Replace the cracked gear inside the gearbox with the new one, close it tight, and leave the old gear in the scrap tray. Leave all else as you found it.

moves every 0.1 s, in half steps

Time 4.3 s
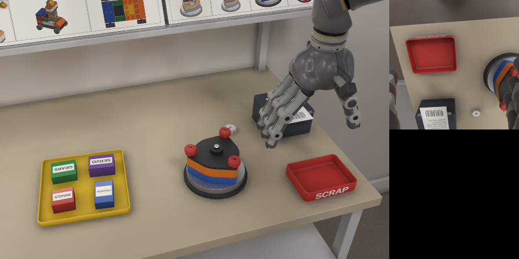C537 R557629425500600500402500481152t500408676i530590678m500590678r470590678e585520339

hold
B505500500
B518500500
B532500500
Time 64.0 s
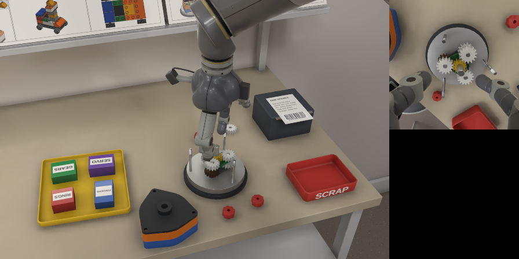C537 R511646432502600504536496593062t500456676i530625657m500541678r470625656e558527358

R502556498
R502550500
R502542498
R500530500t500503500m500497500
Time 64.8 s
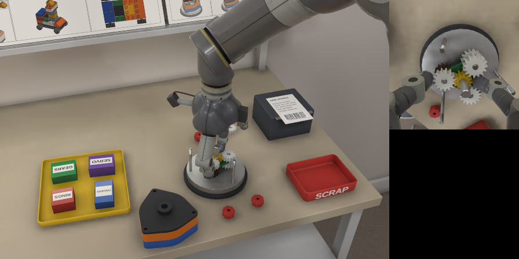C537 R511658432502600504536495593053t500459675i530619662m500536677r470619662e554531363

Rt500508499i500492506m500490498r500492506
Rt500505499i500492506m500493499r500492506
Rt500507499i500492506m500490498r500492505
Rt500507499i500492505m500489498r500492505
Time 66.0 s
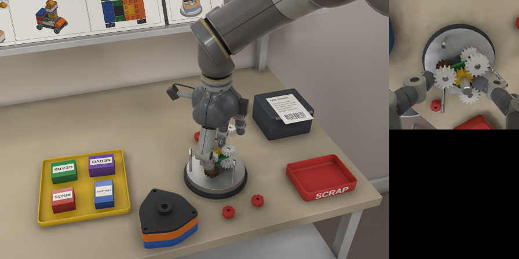C537 R511652432501600504536495593051t500461676i530597675m500535678r470594676e555529361

R502428500i500497501
R500414500i500497501
R500442500
hold
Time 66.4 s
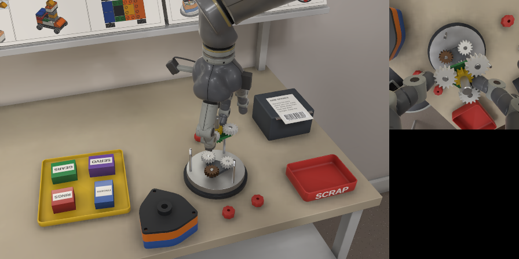C537 R511638432501600505536495593051t500461676i530595676m500535678r470595676e559525356

hold
hold
hold
R500498500
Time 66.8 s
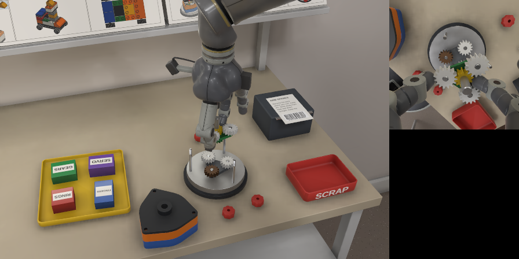C537 R511639432502600504536495593051t500461676i530594676m500535678r470595676e559525356

R498498502
R490492508500498500500
R479488517500494500500
R465486530500488500500
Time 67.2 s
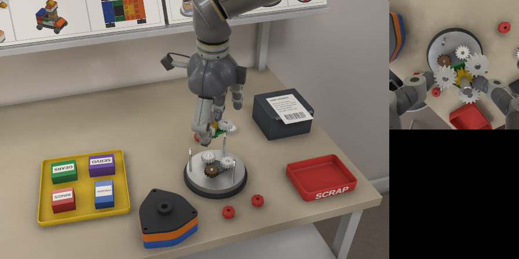C537 R507637435501600504533496594051t500461676i530594676m500535678r470595676e558526357

R454486540500484500500
R441490551500480500500
R433496557500476500500
R429502560500476500500
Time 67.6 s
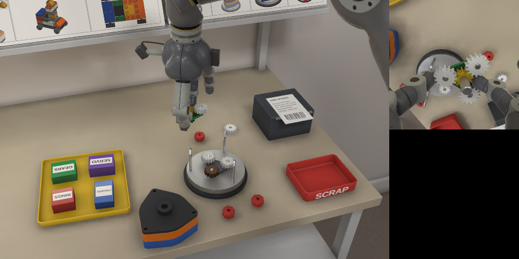C537 R494635447501600504517496599051t500461676i530594676m500535678r470595676e551535367

R431508560502476500500
R439512551502478502500
R448516543500482502500
R462516534502488502500
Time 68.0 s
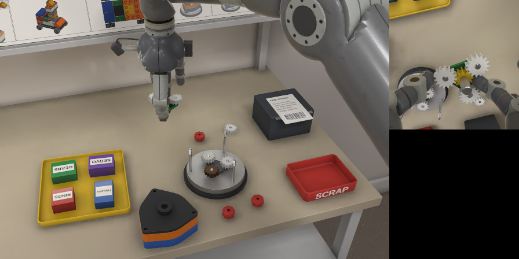C537 R482637456501600503503496600051t500461676i530594676m500535678r470595676e542550377

R473522523502492502500
R487540511
R498562504
R502572500
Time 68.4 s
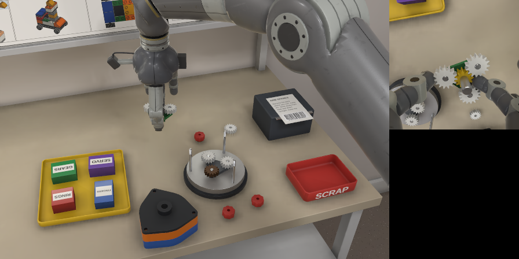C537 R479649460500600504499496600051t500461676i530594676m500535678r470595676e539557381

R500572500
R500572500
R500568500
R500548500
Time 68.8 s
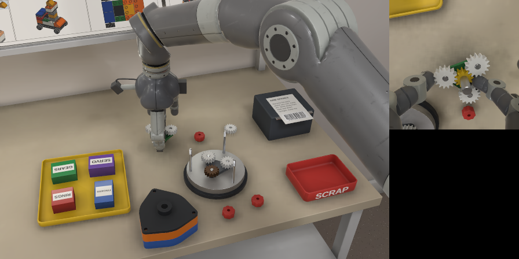C537 R479664460500600504499496600051t500461676i530594676m500535678r470595676e537562384

R500524498
R500508500
R502500500500498500500
R502500500
